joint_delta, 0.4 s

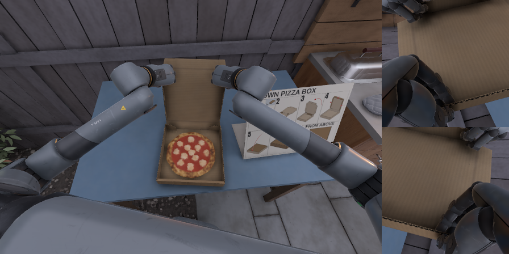R joints 41 39 -53 109 18 -50 -17, 637 -12 1071, 74 -16 -65, 22 98 1, 0, tips 14 37 122, 24 50 121, 6 53 122, -14 43 56. L joints 11 48 -25 124 17 -54 -25, 601 224 1068, 66 38 -65, -51 86 -1, 0, tips 15 -37 122, 24 -50 121, 6 -54 122, -14 -43 57. Torso joints 762. Base. Head 12 56. Camera 118 14 1504, 55 11 -83, 20 -98 0

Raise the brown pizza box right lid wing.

R398500505556311544541500t505523491i500495498m500491494r500500501 L393458498547319579524500t505476490i500505498m500508495r500501501 B500500500
